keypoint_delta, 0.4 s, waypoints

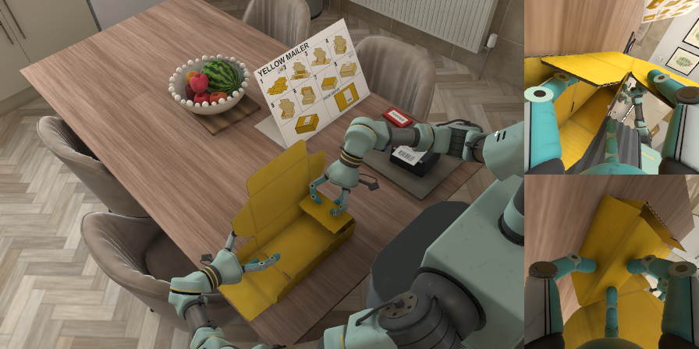R 92 1050 774, -40 84 -36, -63 -54 -56, 46, tips 0 -32 134, 27 16 132, -26 15 132. L -107 1056 650, 72 28 64, -39 -59 71, 110, tips 0 64 147, 52 -30 148, -56 -32 147. Base. Camera 1127, -7 75 66, 100 9 0

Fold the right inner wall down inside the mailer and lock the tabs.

R480497484537512534522531521t500501500i501500501m499500501 L499512500495482514510511486t500500500i532489488m500500500 B500500500
